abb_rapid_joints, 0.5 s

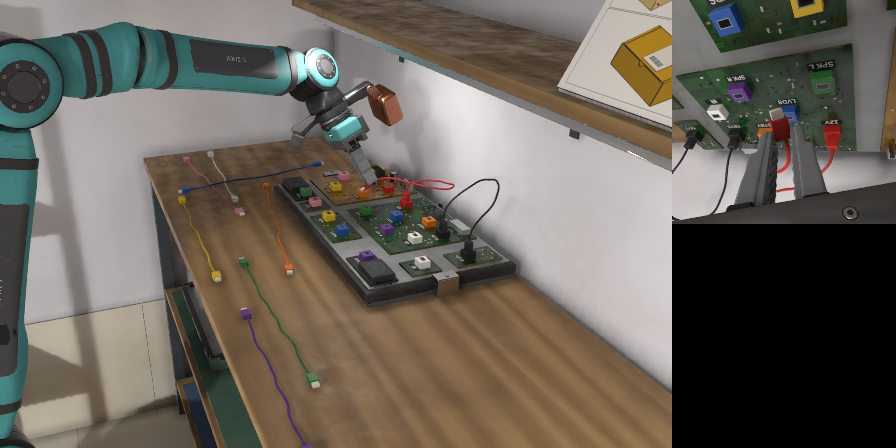R joints 1 10 93 -29 63 34, 813 -105 122, 26 -43 -86, 45 84 -29, 13. Base. Camera -136 -1011 616, 63 66 -41, 72 -69 -1
MoveAbsJ [0.7,9.9,93.2,-28.7,62.9,33.8], vmax, fine, tool0;
g_MoveTo 13.2;
Set_base [0.0,0.0,0.0];

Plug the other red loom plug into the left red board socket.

MoveAbsJ [-1.8,13.8,91.4,-34.6,36.5,46.1], vmax, fine, tool0;
g_MoveTo 0.2;
Set_base [-0.2,0.1,0.0];
